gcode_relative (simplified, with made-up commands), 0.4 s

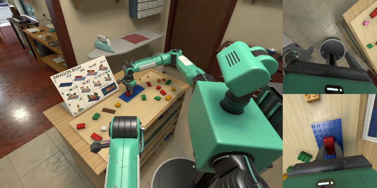R 518 -480 39, -1 0 -100, 84 -55 0, 30. L 411 177 253, 0 0 -100, 10 -99 0, 110. Base. Camera 354 414 792, 6 -76 -65, -99 -10 3

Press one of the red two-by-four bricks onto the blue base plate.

T1 G91 G1 X-0.3 Y1.3 Z-7.8 A0.0 B0.0 C0.0 S20.7
T2 G91 G1 X0.0 Y0.6 Z-0.1
